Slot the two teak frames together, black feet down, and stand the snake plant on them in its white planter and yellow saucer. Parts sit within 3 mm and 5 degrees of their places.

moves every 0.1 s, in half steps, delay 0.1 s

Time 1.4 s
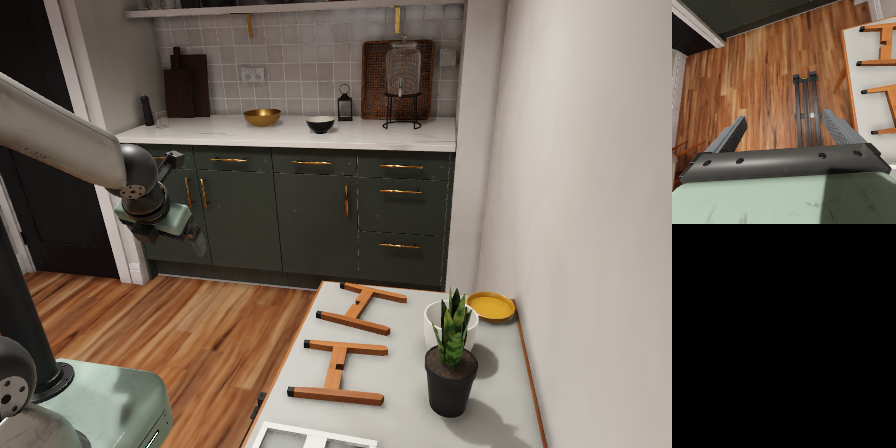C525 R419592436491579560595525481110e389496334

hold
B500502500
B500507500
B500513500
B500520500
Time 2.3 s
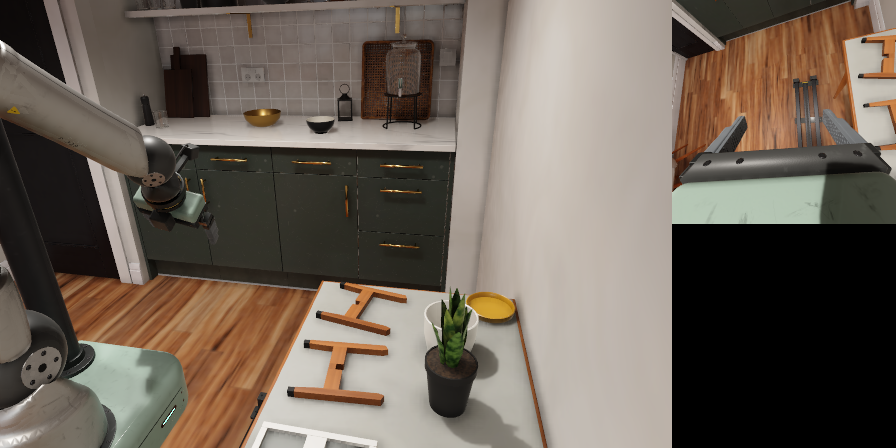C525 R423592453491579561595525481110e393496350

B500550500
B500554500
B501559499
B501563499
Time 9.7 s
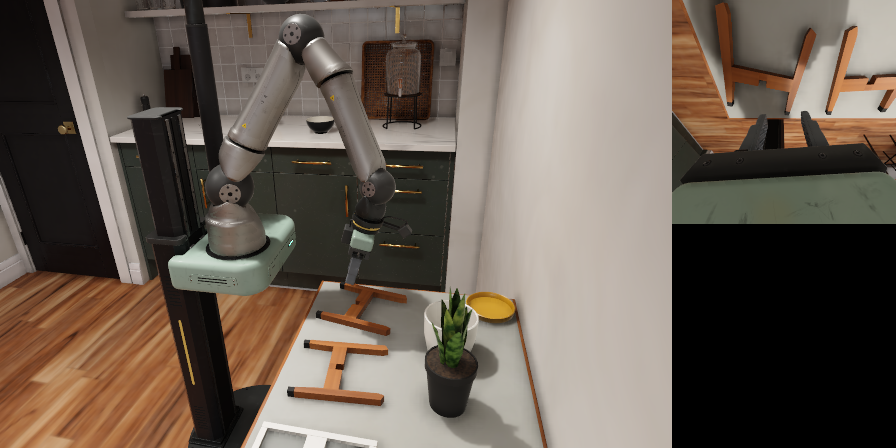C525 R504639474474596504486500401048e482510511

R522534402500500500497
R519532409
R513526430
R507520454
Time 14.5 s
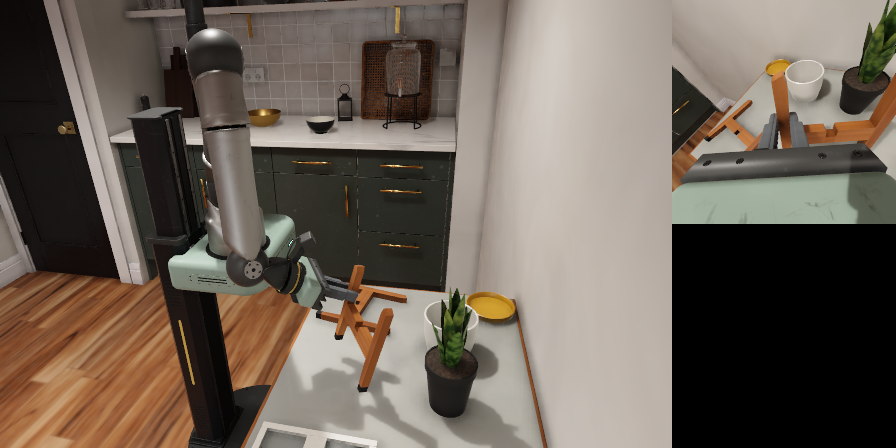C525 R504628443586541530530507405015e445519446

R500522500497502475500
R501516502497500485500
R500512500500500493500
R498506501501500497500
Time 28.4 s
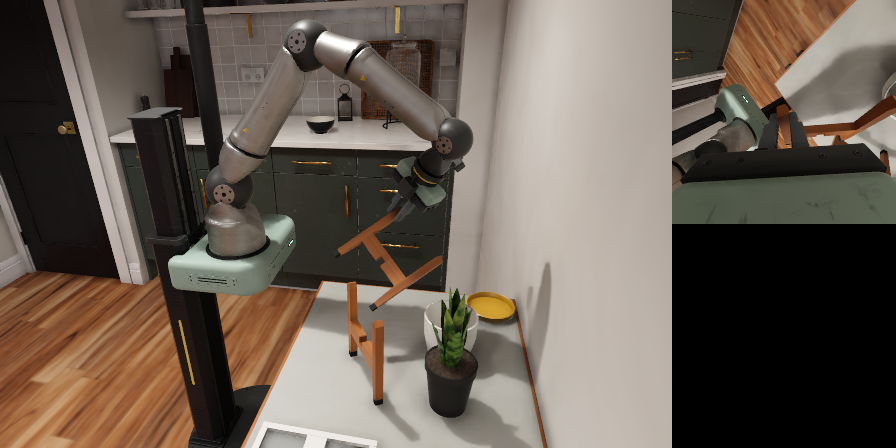C525 R527598477461582542558557442015e482510497

R456464423531472474500
R454472420531472474500
R450478418531472474500
R446486416528472473500
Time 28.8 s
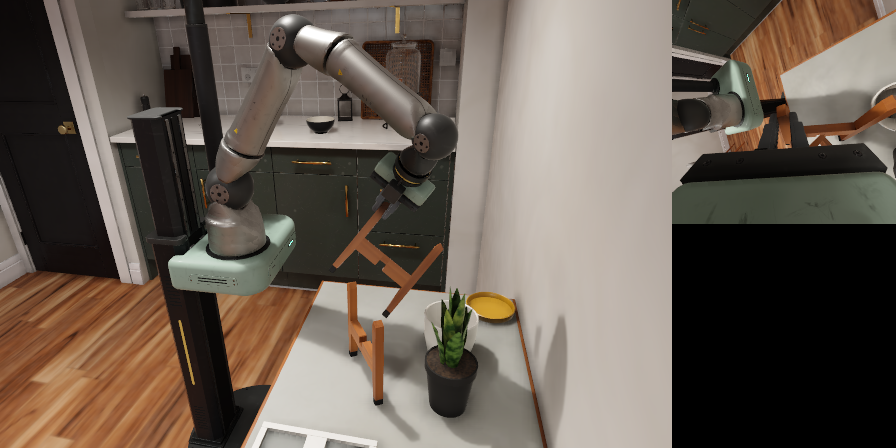C525 R517591460468578554579553470015e477509486

R447494413527474472500
R447500413527474472500
R446508416527474472500
R447518417527474472500
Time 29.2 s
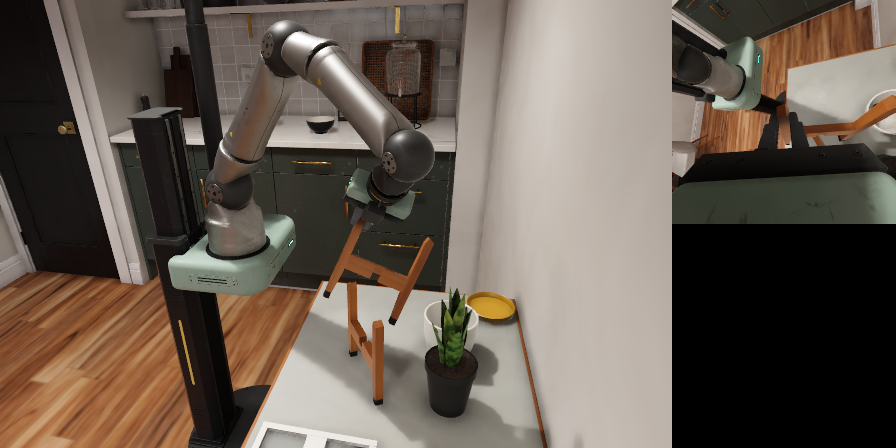C525 R506589444472573563591540494015e476512476

R449524419526474470500
R453532428524476468500
R460538442523478470500
R477534463516482477500
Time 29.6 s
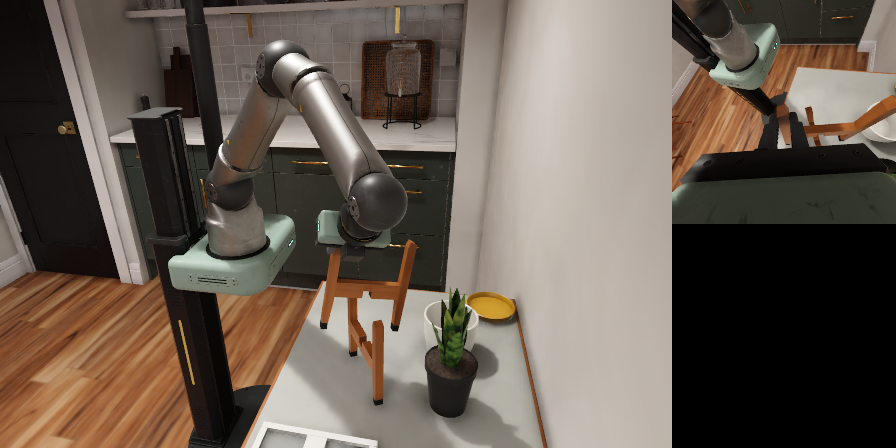C525 R494596425476565572597513521015e475523456

R489526481510488483500
R495516493506492491500
R498510497504496495500
R500504500
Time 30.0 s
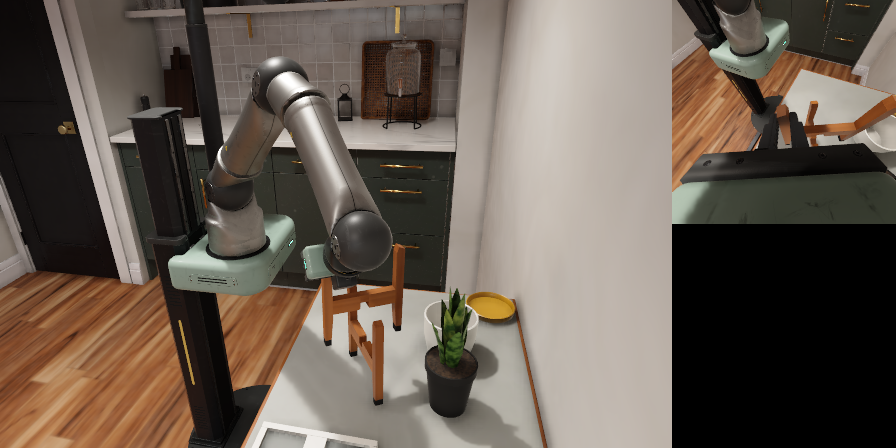C525 R492601421476562575596501530015e474526452

hold
hold
hold
hold
R500526500
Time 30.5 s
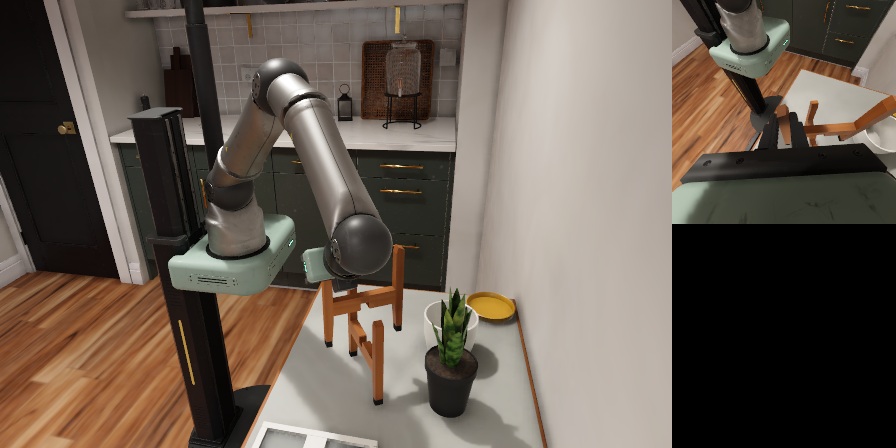C525 R491601421476562575596500530015e474526452

R500556500
R502574499
R503576501499500498500
R501564502
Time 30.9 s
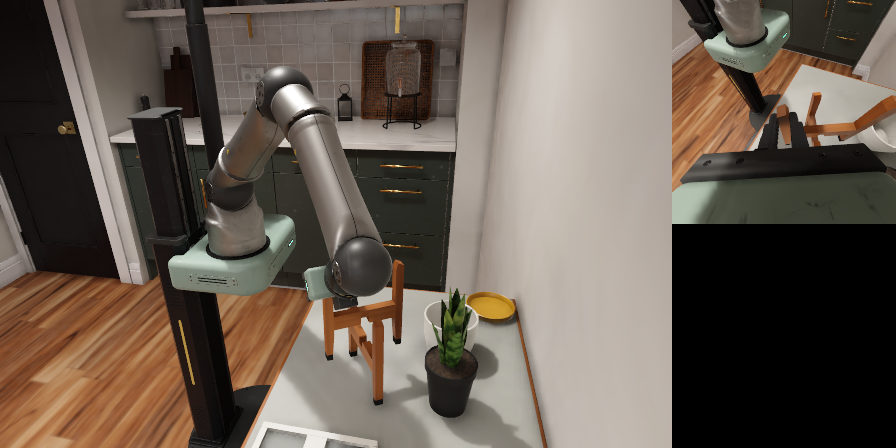C525 R492611421476561575596501530015e477530449

R500548500
R500540500
R500534500
R500526500
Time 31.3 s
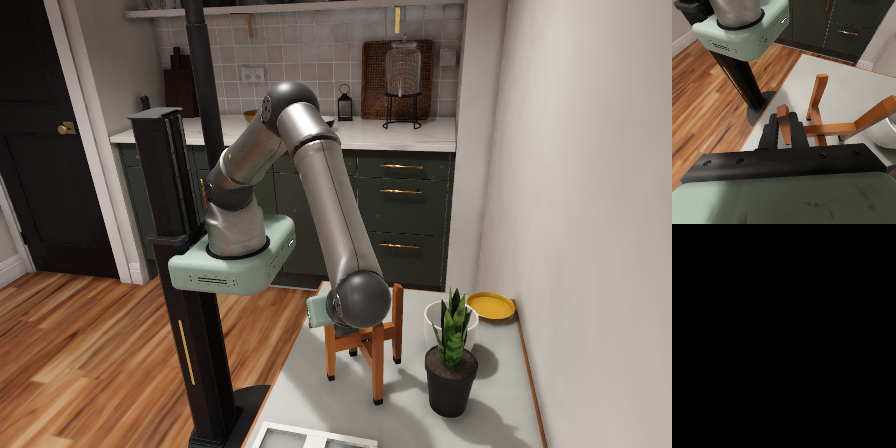C525 R492624421477562575596500530015e479536446

R500516500
hold
R500502500
hold
hold
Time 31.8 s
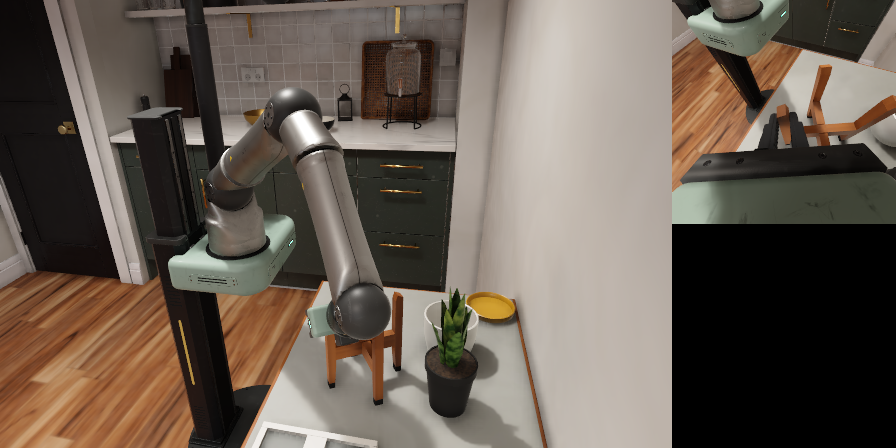C525 R492627421477562575596500530015e480537445

hold
R500500500
hold
hold
hold
R500500500500500500523
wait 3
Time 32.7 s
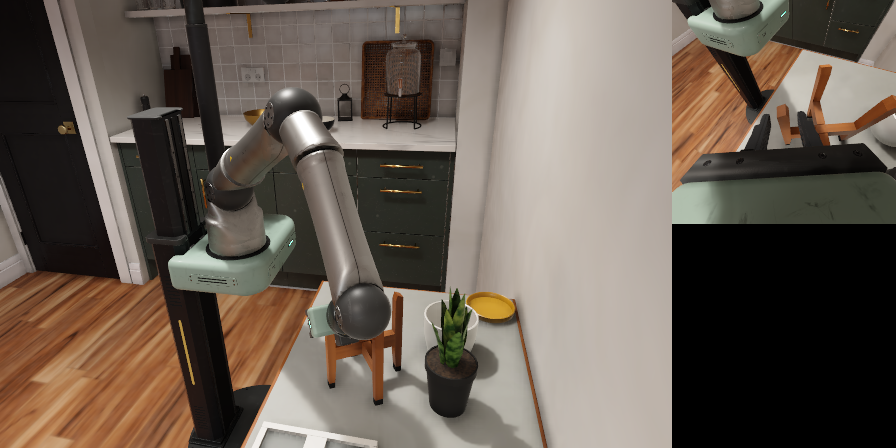C525 R492627421477562575596500530038e480537445

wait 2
R506488484
R510474469499498498500
R515468473494490495500
R521466488489480488500
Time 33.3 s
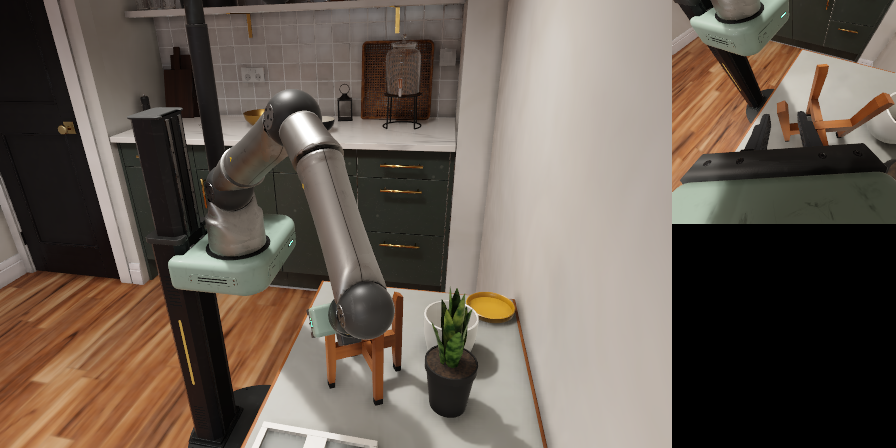C525 R493624416476563574595500531038e479537445

R534464513486470483500
R544466535483464483500
R555474554482460481500
R562482564482458481500
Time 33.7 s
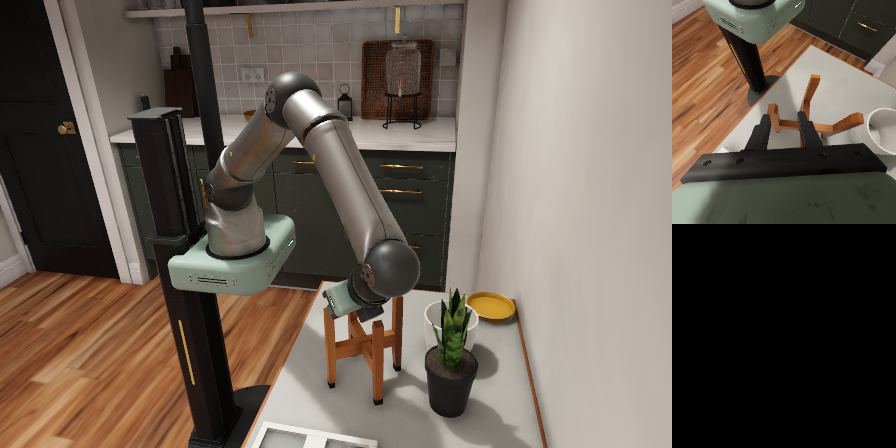C525 R500617419470572562587494549038e480530452

R565492569484458480500
R568502570486460480500
R571508570487460482500
R571512570487460482496
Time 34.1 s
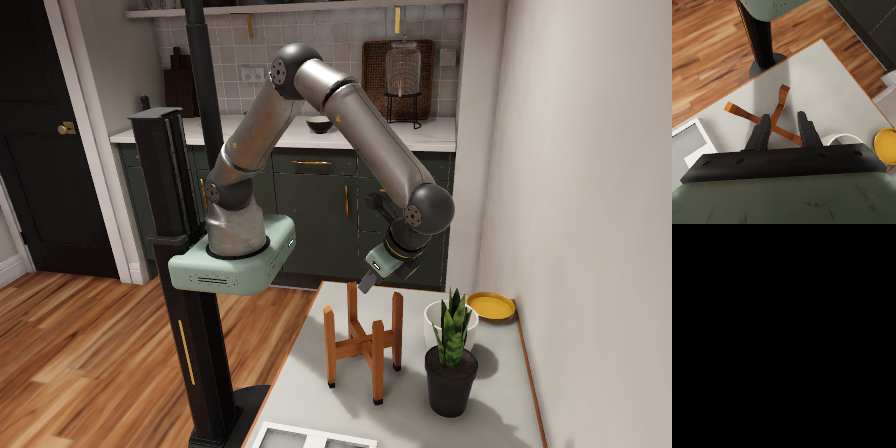C525 R514615434465584542566490575038e482520467

R571518570489460484500
R569522569489462484500
R572526569489462484500
R571528568490462482496
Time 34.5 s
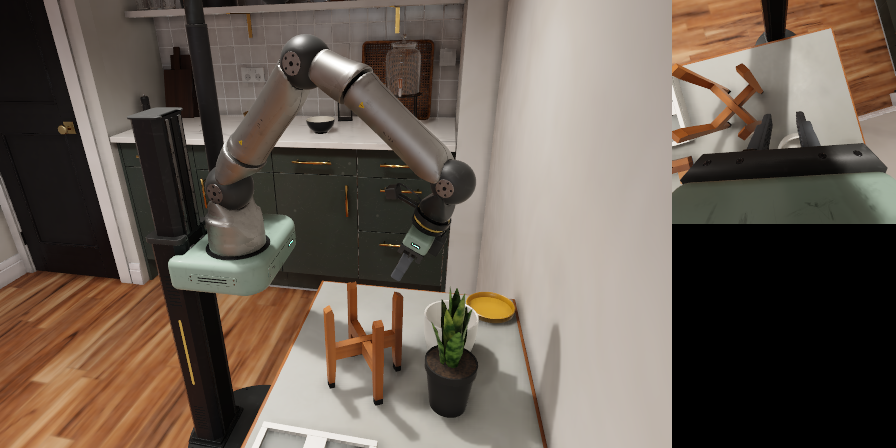C525 R532619451467592521535491593034e486517480

R573532566490462482500
R572534565490462482500
R573536566492462481500
R573538564492462481497
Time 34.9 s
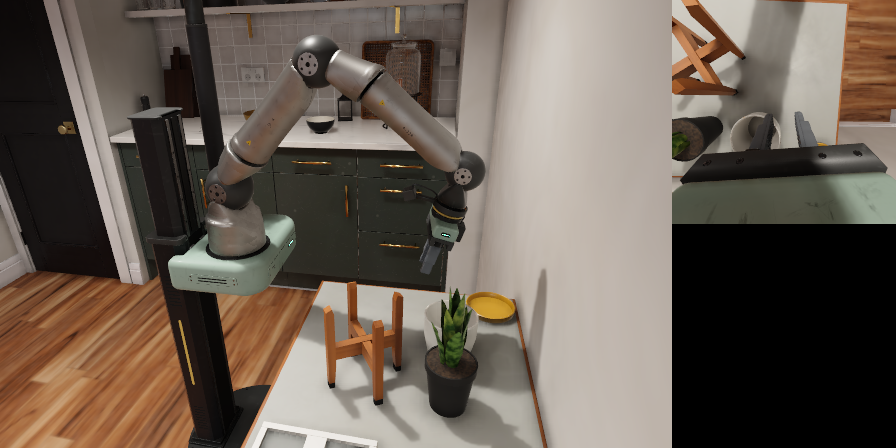C525 R547627466475597505506496600030e492519487

R574540561492462481500
R573544564492460481500
R574546561492460481500
R573546559494460480500
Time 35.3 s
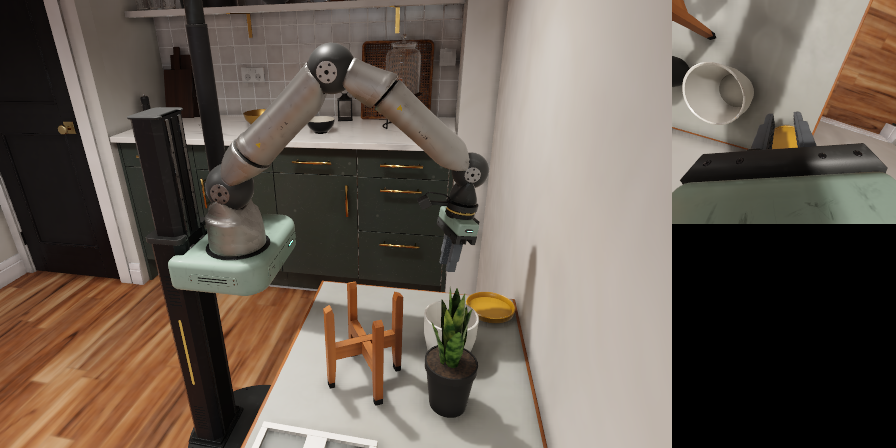C525 R564636480489599494475503597027e499525494

R568546555494460480500
R561542550494462480500
R547534536495474486500
R529524521497488492500
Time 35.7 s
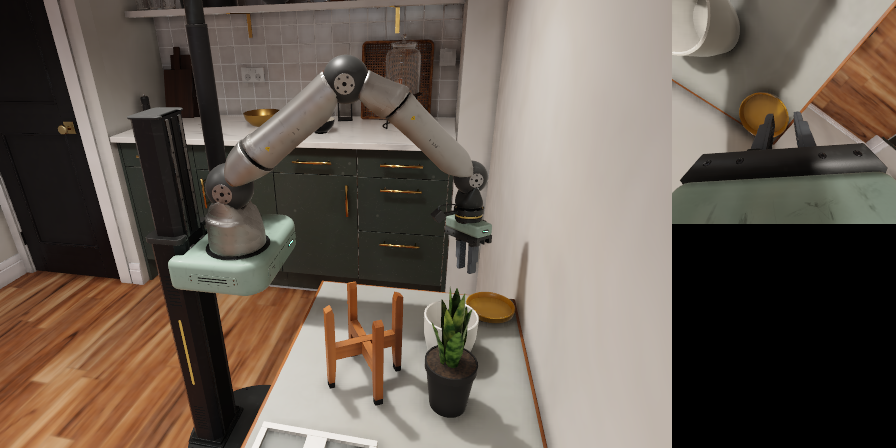C525 R578645491505599488450513586027e506531499

R516516513499496496500
R509510506
R504506502
hold
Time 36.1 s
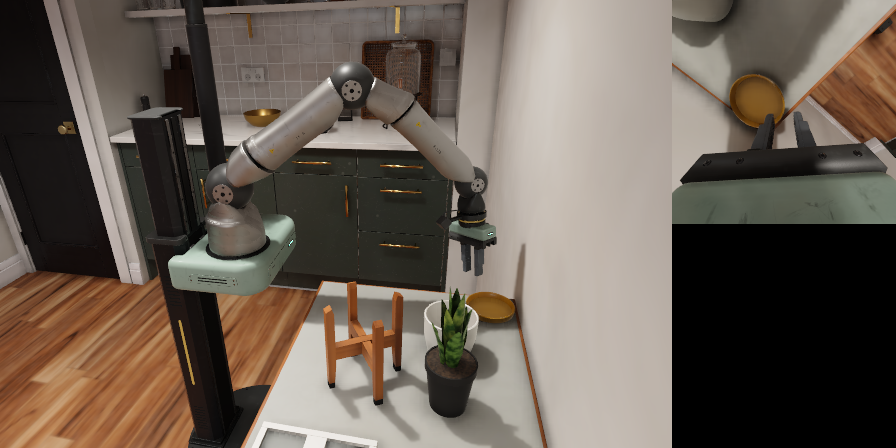C525 R581649494508599488447514584027e507533500

hold
hold
hold
R501528494
R500556490
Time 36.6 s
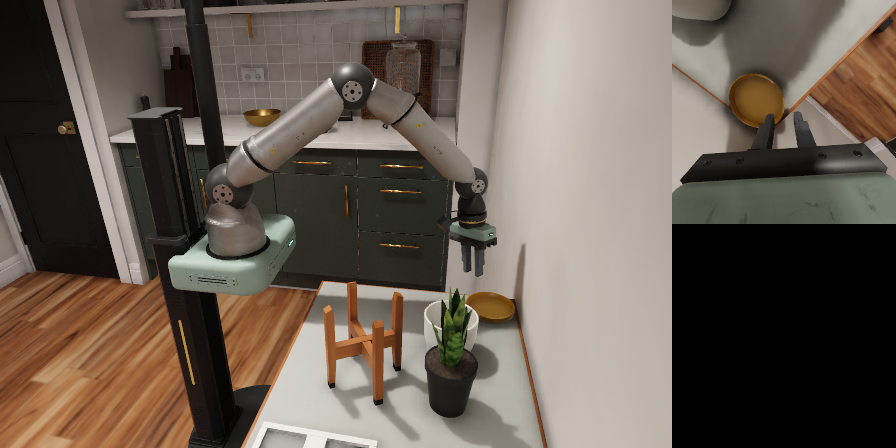C525 R581649494508599488448514584027e507533500

R502570489
R503564491
R504548492
R504528495
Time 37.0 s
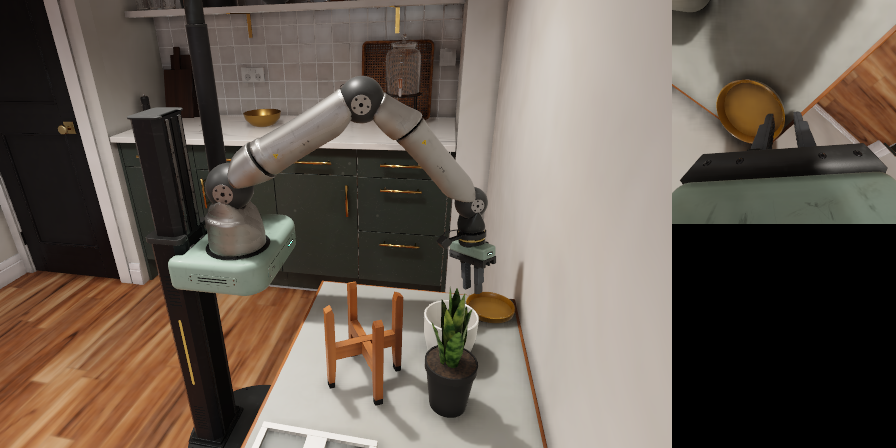C525 R582664492507599488448514584027e514543499

R499510498
hold
R500500500
hold
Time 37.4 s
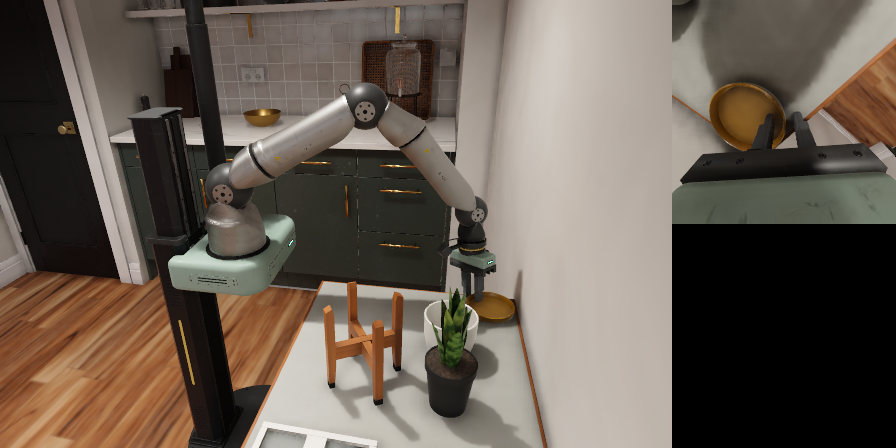C525 R582666491508599488448514584027e514543499

R500500500500498500473
hold
hold
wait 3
R497478499
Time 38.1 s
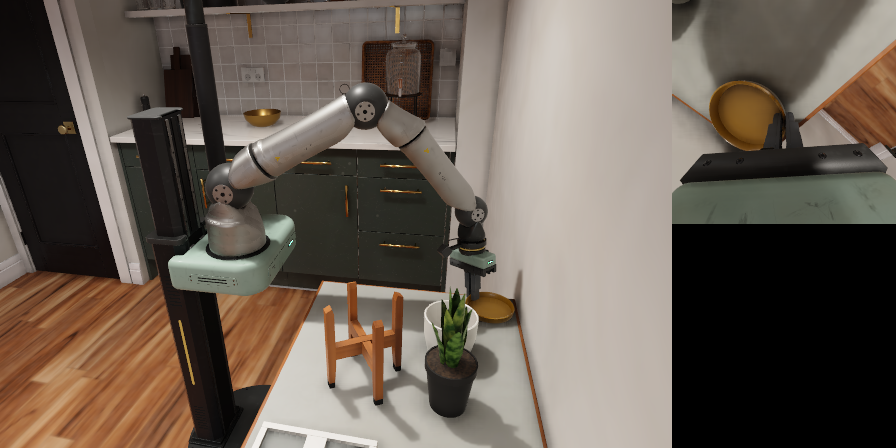C525 R582666491508599488447514583005e514543499

R492454496
R476430483497498499500
R458420471496496501500
R443418464496494501500
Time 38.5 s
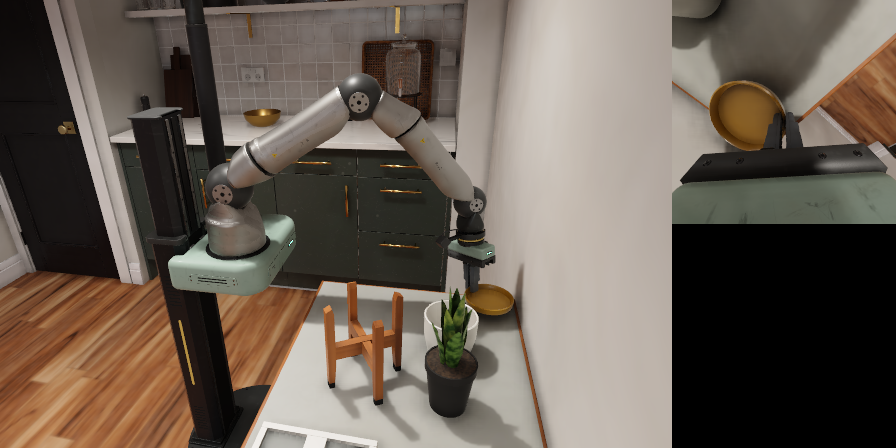C525 R578655489508599487446515583005e506532498

R437422461496492501500
R433428456496490501500
R431430453496490501500
R428434452497492502500
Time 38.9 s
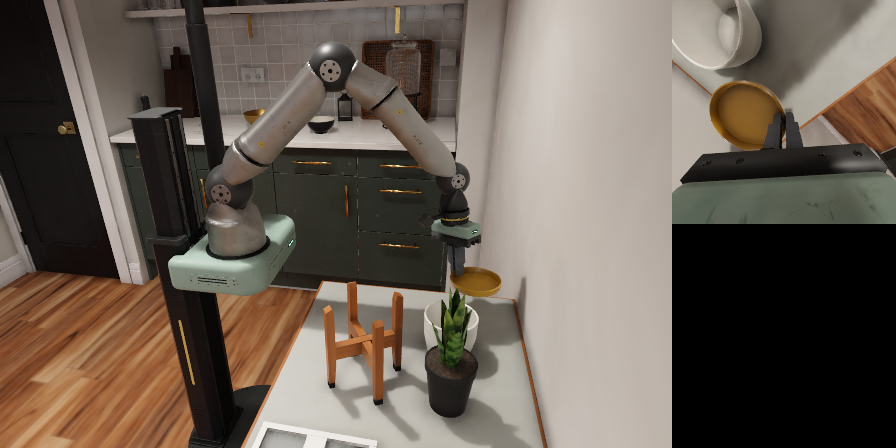C525 R564638480509598485441518579005e491517495

R427438451497492502500
R426442449497490502500
R423446449497490502500
R422450447497490502500
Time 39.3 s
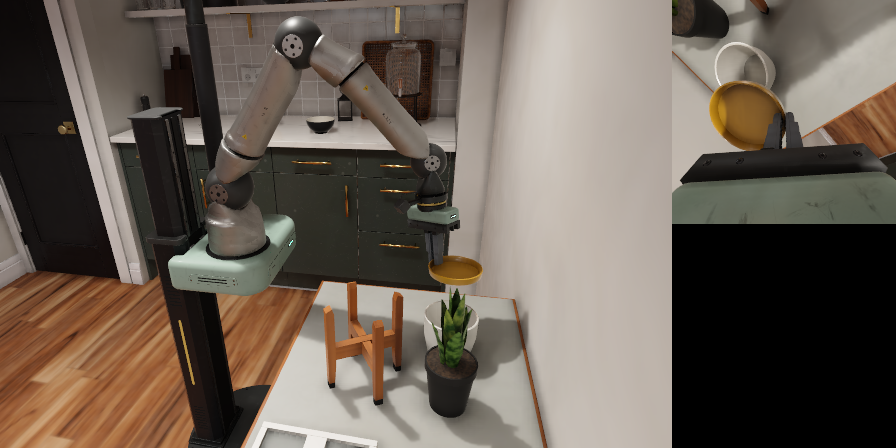C525 R548625469509598483435519574005e474506492

R421452445498490501500
R420456444498490501500
R419462442498488501500
R417468440500486500500
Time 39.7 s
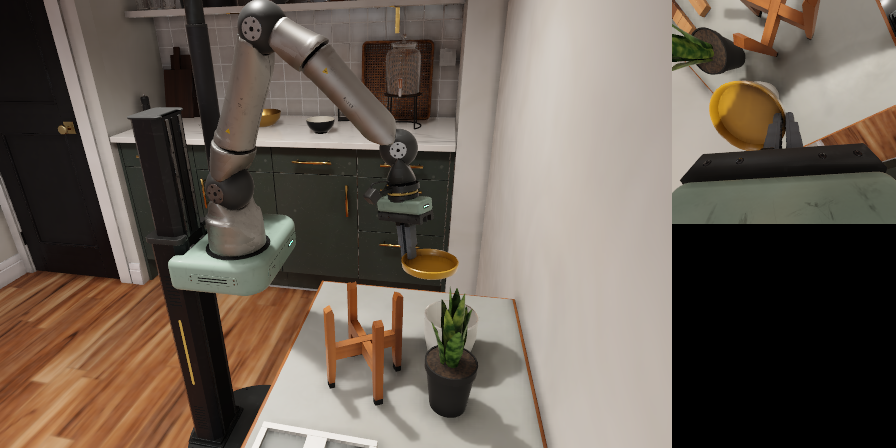C525 R532616459510598483430519569005e461501493

R416474439501486502500
R415484440501486502500
R416494439503484501500
R419508439503480501500
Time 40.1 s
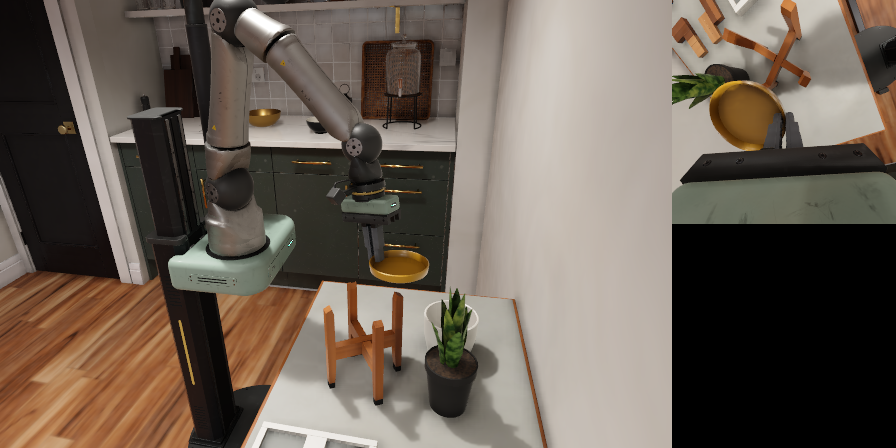C525 R512611444511598485422518560005e446497494

R430518444506480501500
R450526459506484501500
R467524474504486499500
R485518489503490501500
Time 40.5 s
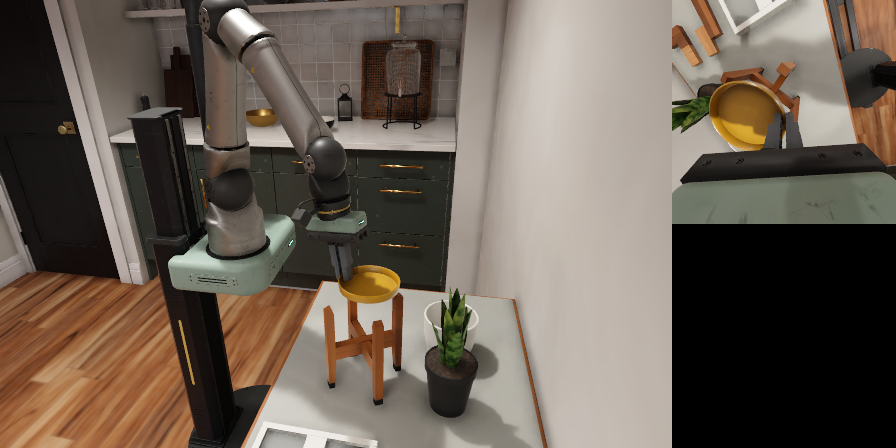C525 R498615433513599491415516550005e445498490

R495512496503494501500
R499506498
hold
hold
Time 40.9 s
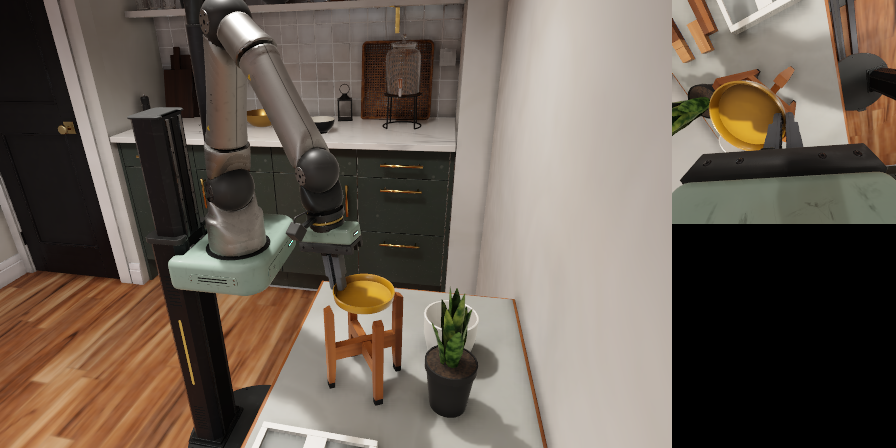C525 R497617432513599493413514546005e446498488

hold
hold
R501520502
R501540502
R502558499
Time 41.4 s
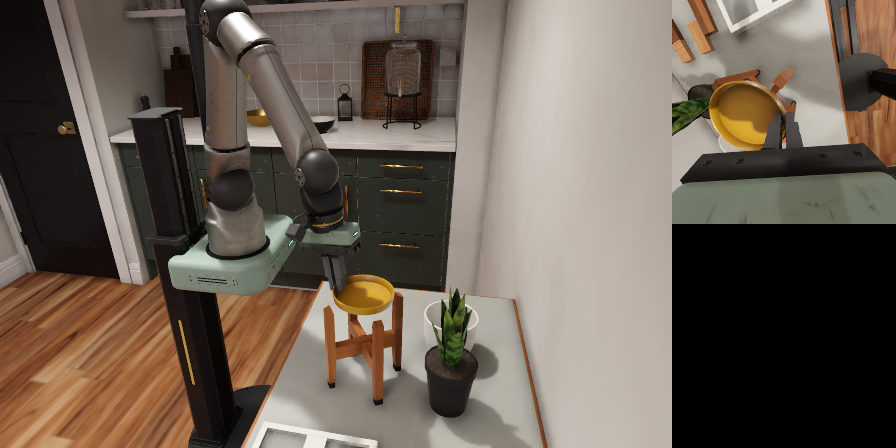C525 R497620433513599493413514546005e448499485

R500566500499498498500
R500568500
R500560500
R500546500
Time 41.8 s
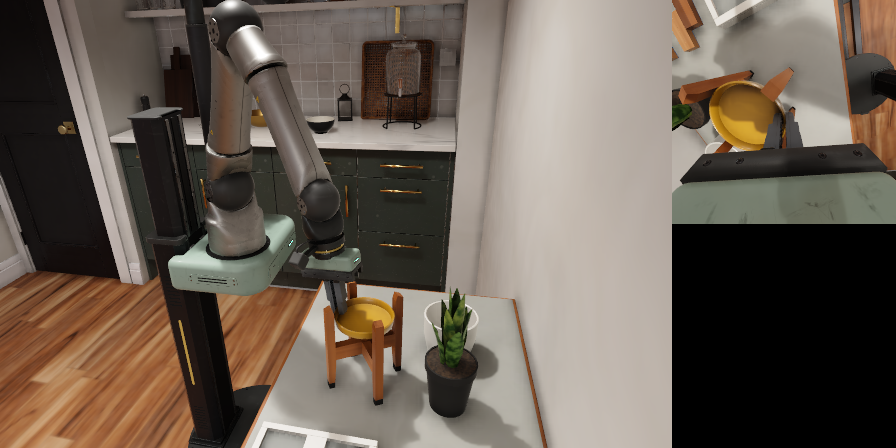C525 R497634432513599493412515546005e455504475

R500530500
R500518500
R500510500
R500504500
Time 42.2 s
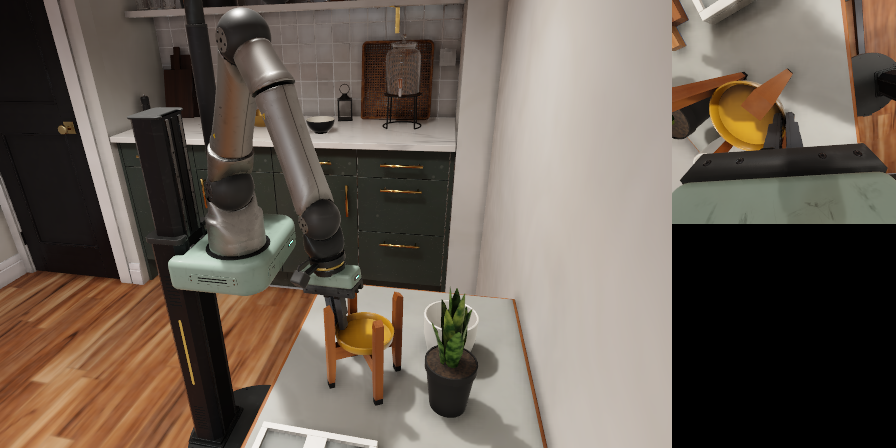C525 R497641432513599493412515546005e457506472

hold
hold
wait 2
R500502500501500502517
hold
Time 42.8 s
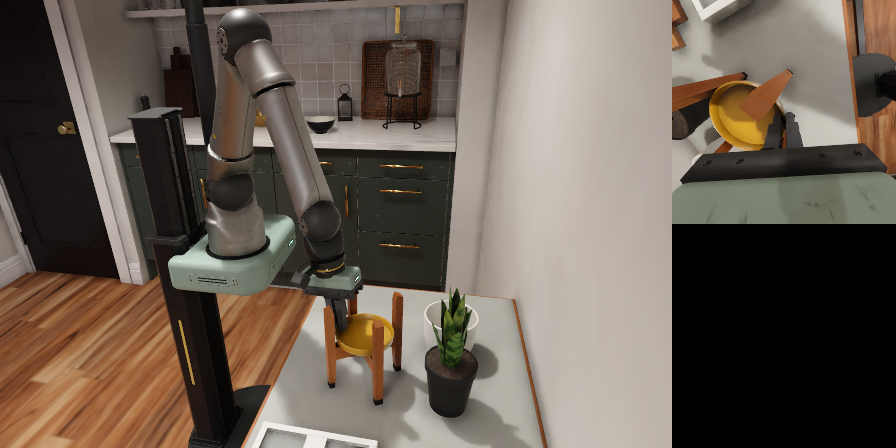C525 R497641432513599493412515546005e457506472

hold
hold
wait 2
R500480500
R500456500497500499500
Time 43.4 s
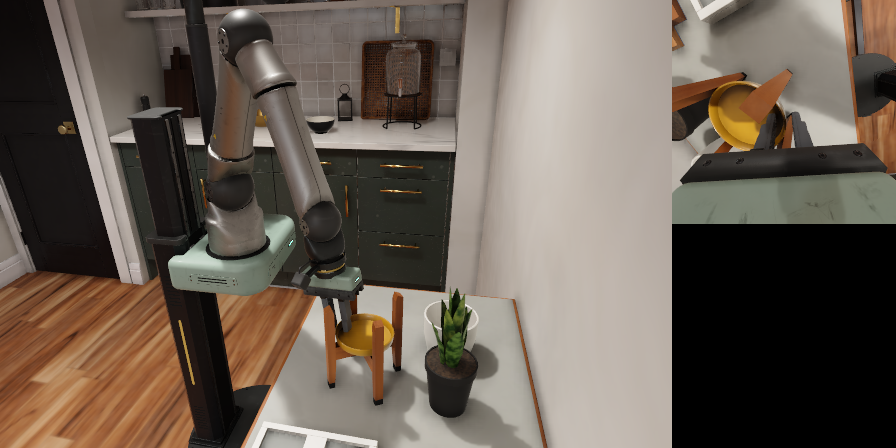C525 R497641433513599493412514546022e457505473

R505436497491492501500
R514424495485482503500
R531422496477474506500
R549430500473468507500
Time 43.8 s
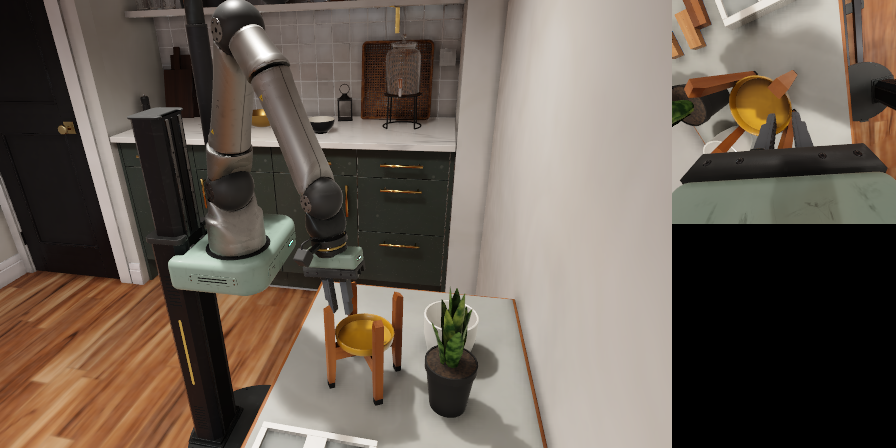C525 R499626432512598486408517536022e451500486

R572446509471464508500
R585464517474464508500
R594484527477464509500
R593500533480466509503
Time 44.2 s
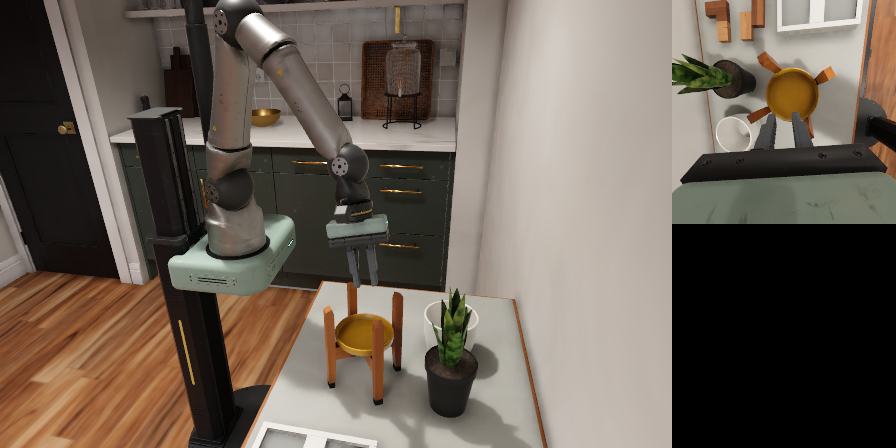C525 R513616434512595471402516510022e453499491

R593512536483468507500
R592522538485470506503
R589530541486472505500
R587536542488474504503
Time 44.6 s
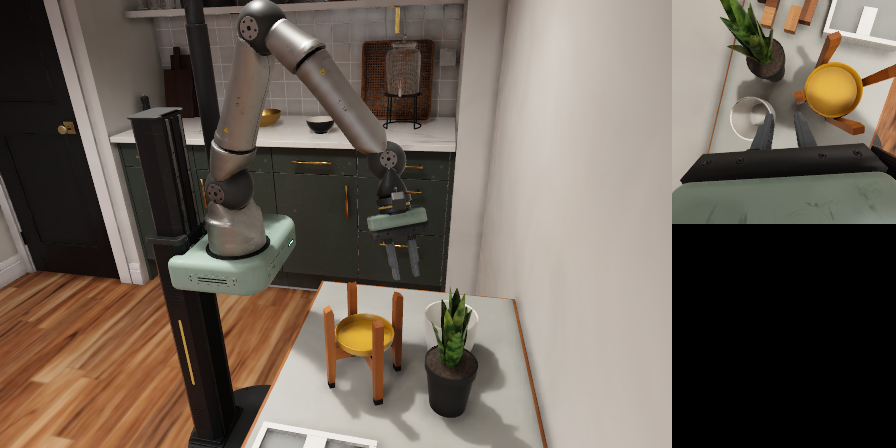C525 R536619442515591461402509482028e469504493

R583540540490474502500
R582544541491474504500
R575546538491474504500
R566544535492476503500
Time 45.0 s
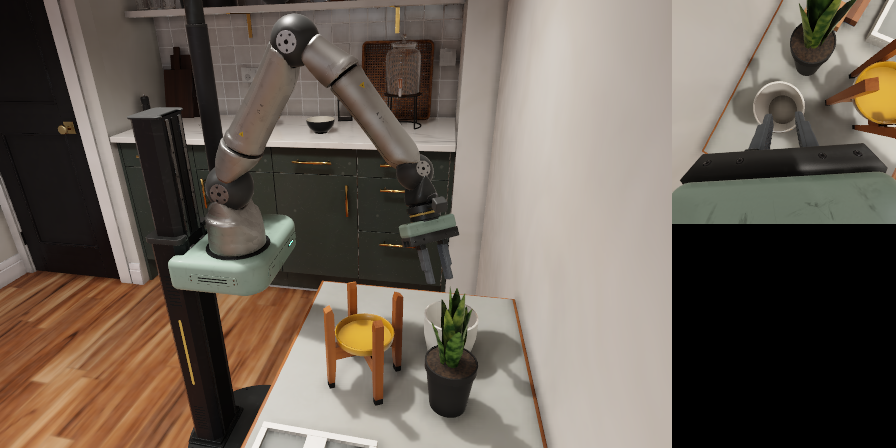C525 R552627450520588458407504464031e480510494

R549534525494482502500
R532524514496488501500
R517518507
R509510503
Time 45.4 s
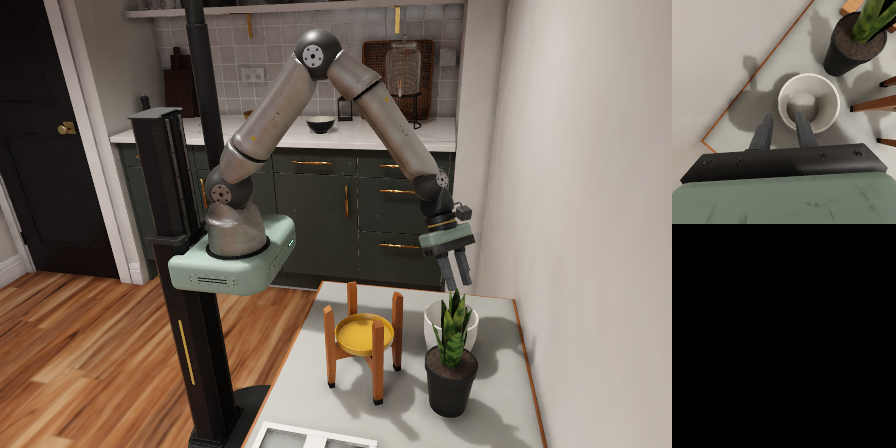C525 R563635456524587456413500451031e492517497

R506504501
hold
hold
hold
hold
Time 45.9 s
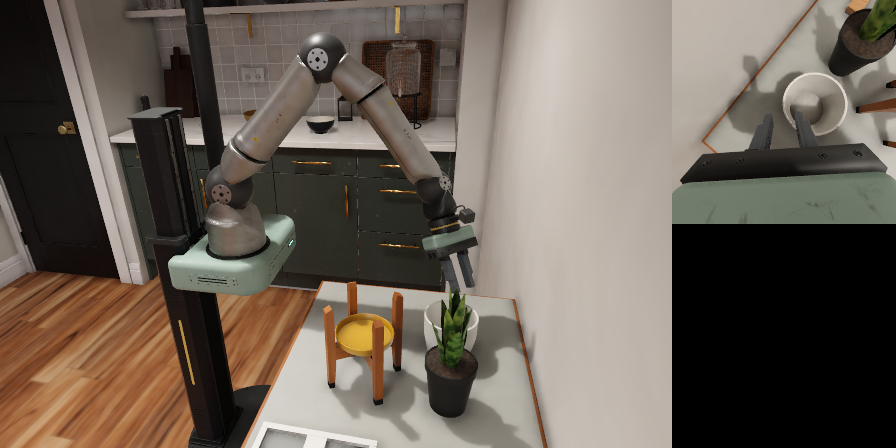C525 R564636456524587456413500451031e492517497

R505524487
R512548475
R517558471
R515552475
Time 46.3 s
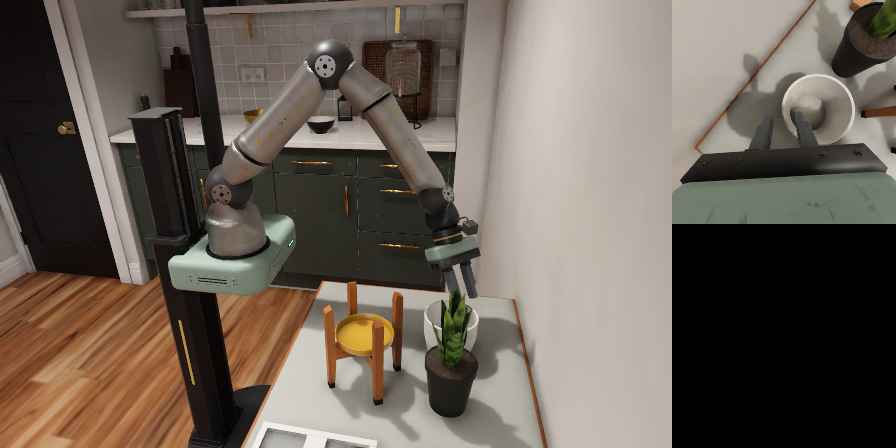C525 R567644452524587456413500451031e498523495

R511538480
R506524488
R504510495
R502502499
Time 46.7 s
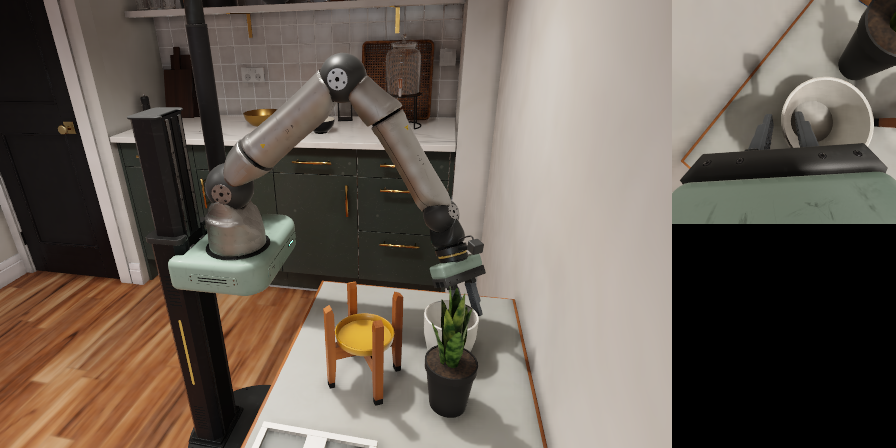C525 R568650449524587456413500451031e502528494

hold
R498498501500500500469
R500500500
hold
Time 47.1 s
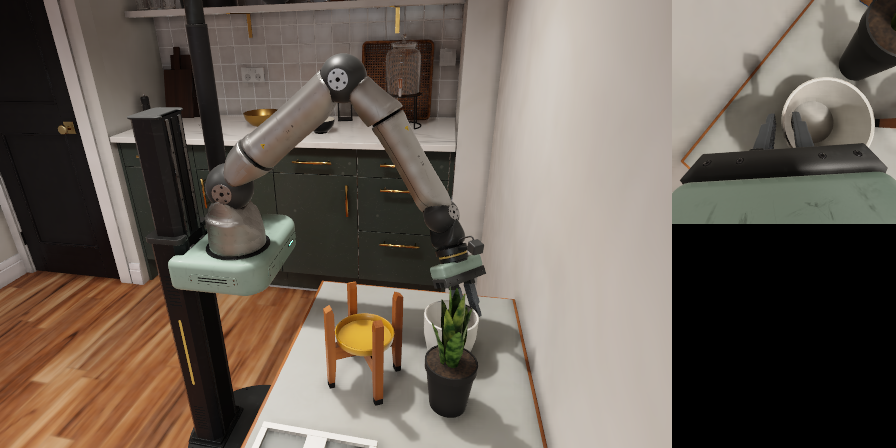C525 R568650449524587456413500451007e502528494

hold
hold
hold
R500478500499502498500
R499450498498508497500
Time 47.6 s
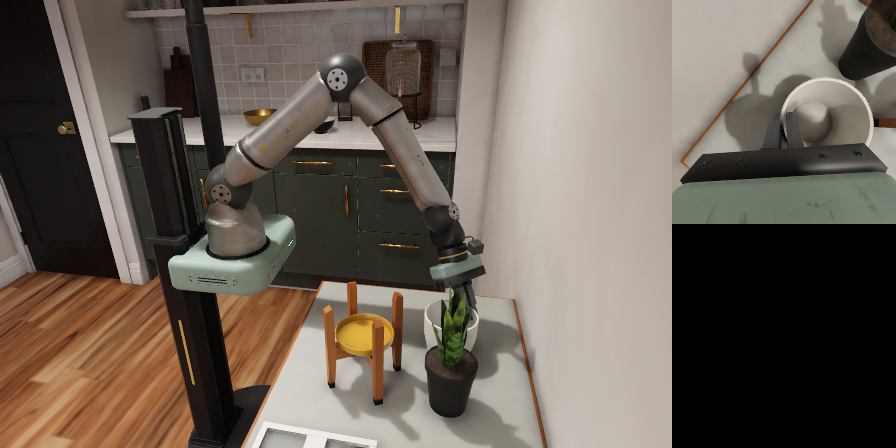C525 R568650449524587456413500451007e501527494

R493420497498516497500
R488402496498522494500
R480392492498526494500
R473392489497526495500
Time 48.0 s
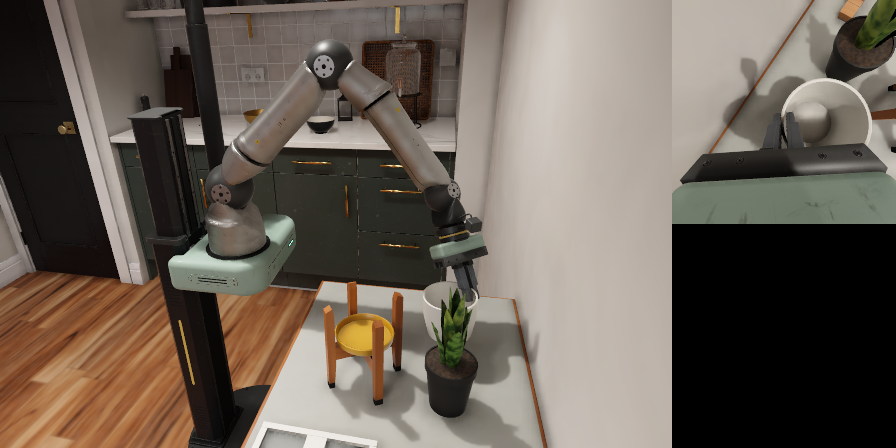C525 R566632448522585452407504463007e490516495

R465396485497526495500
R457398481498526497500
R450402474499526498500
R444410468501526497500
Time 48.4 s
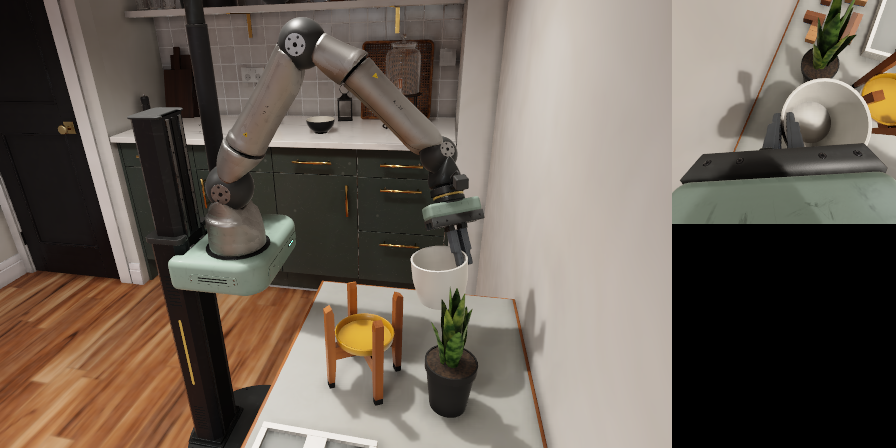C525 R558609445515584448402506482007e477507497

R432422462502526499500
R421436453501526502500
R415458447501524504500
R410480443502522506500
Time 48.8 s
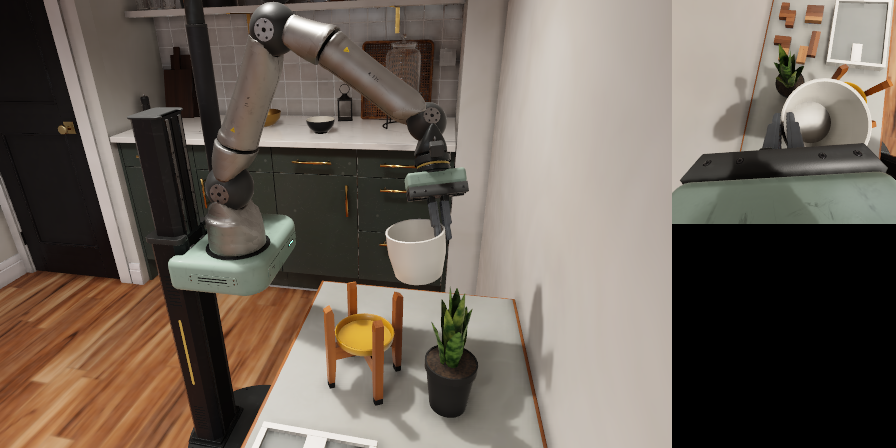C525 R545595438507584447400508499007e467502497

R411504442504518509500
R421522445505514511500
R443528459504510509500
R464526476503506508500
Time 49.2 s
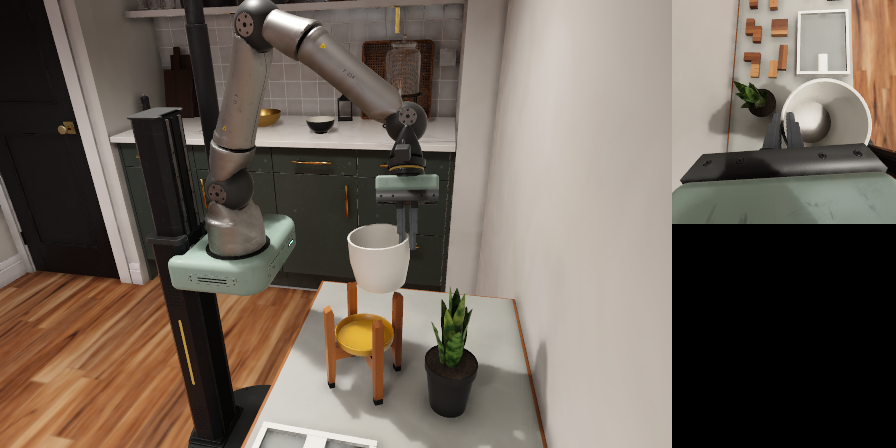C525 R525596424494586449401501514007e461501494

R480520489502504506500
R492514496
R497506499
R500500500499500503500
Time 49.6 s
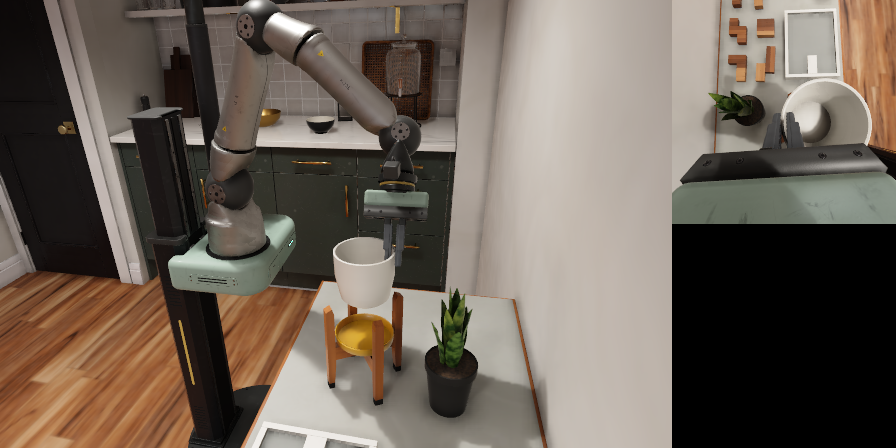C525 R521600422490586451401498517007e463501493

hold
hold
hold
R498518501503500501500
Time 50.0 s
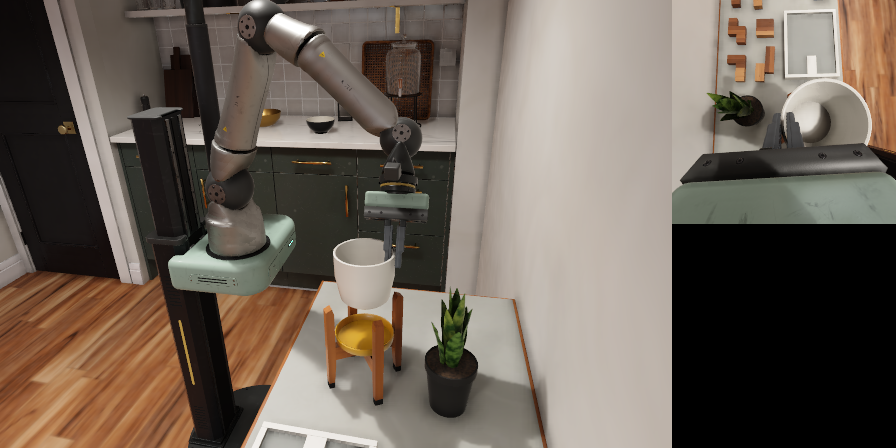C525 R521600422489586451401498517007e463502492

R497540499504500502500
R499558498
R500566500
R499566503
